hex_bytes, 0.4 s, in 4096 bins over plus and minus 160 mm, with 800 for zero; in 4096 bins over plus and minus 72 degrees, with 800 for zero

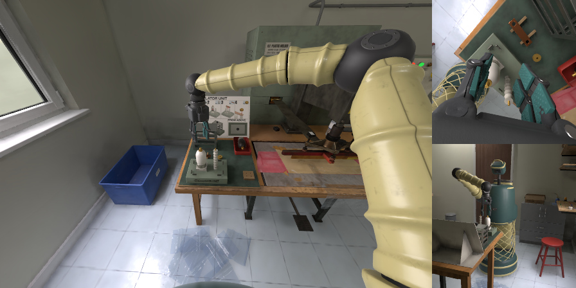R -76 361 596, 0 100 -1, 88 0 48, 47. Head 3 34. Camera 571, 0 57 82, 100 0 0

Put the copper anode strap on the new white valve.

A2692C9967FB7FE4619C0800800
